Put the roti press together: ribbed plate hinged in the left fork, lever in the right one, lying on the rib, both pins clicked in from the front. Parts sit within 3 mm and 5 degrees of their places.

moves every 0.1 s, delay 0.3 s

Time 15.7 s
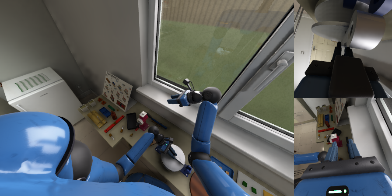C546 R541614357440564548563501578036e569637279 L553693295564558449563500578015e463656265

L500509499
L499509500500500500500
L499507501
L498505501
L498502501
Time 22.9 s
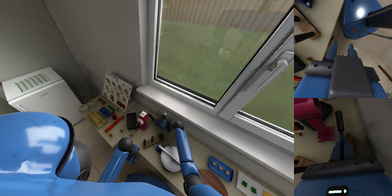C546 R529694362444564552564495576013e561652252 L487694292517598493460501408037e442647225

R515491449
R515492448
R515492449
R516492450
R516493451
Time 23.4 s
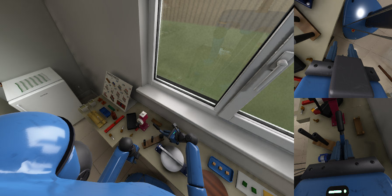C546 R539689335440564548563500578013e561656228 L487694292517598493460501408037e441648225

R515494453501500500500
R512497460
R509501470
R506507483
R502511494
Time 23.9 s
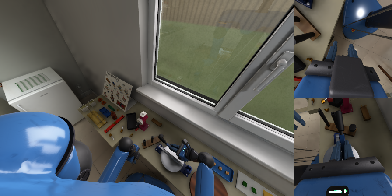C546 R547685308441564548563499578013e553654205 L487694292517598493460501408037e441648225

R500508499
R500503500
hold
hold
R499501500499500500500
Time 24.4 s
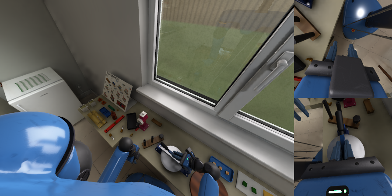C546 R550688299440564548562499578013e547652200 L487694292517598493460501408037e441647225

R498502501
R499505501
R499508501
R499510501
R499510500
